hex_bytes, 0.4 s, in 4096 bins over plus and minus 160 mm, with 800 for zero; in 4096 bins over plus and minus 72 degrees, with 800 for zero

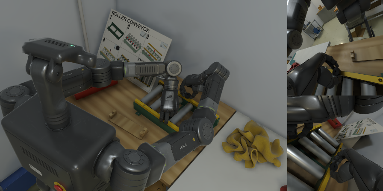R 224 946 889, 0 100 1, -79 -1 62, 20, tips 15 30 124, 24 67 126, 6 64 125, -10 40 62, -20 39 56. L 103 945 758, 0 100 0, 11 0 99, 27, tips 17 -27 124, 25 -68 126, 5 -70 125, -9 -40 58, -22 -40 53. Base. Camera 1026, 1 73 68, 100 -1 0

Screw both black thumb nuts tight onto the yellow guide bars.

8027FB8037FA800962F237FF7DD80E8008008007FE80D7FF80680A7D97F280F7DD8057F980380180369DADE7F48138057F37F380080D8168068018008267FD800825800800800
